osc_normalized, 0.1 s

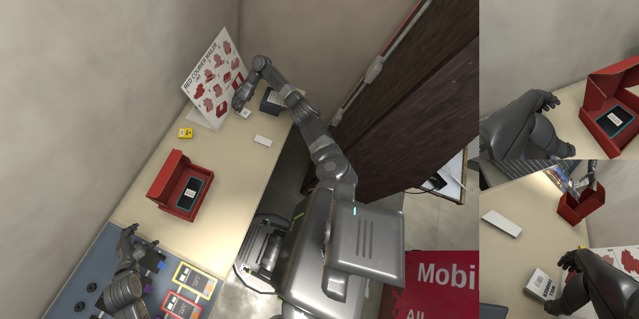R 455 -552 943, 13 -3 -99, 21 98 0, 71, tips 15 4 125, 21 90 125, 4 90 125, -13 91 121, -28 92 108. L 521 180 1033, -8 -53 -85, -99 14 0, 83, tips 15 2 125, 21 -96 126, 4 -96 126, -13 -97 121, -27 -93 108. Base. Camera 207 99 1873, 14 -36 -92, -91 -41 2

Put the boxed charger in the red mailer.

[0.003, -0.001, -0.065, 0.000, 0.000, 0.000, -0.49, 0.000, 0.000, 0.000, 0.000, 0.000, 0.000, 0.000, 0.000, 0.000, 0.000, 0.000, 0.000, 0.000, 0.000, 0.000, 0.000, 0.000, 0.000, 0.000, 0.000, 0.000, -0.73, 0.000, 0.000, 0.000, 0.000, 0.000, 0.000, 0.000, 0.000, 0.000, 0.000, 0.000, 0.000, 0.000, 0.000, 0.000, 0.000, 0.000, 0.000]
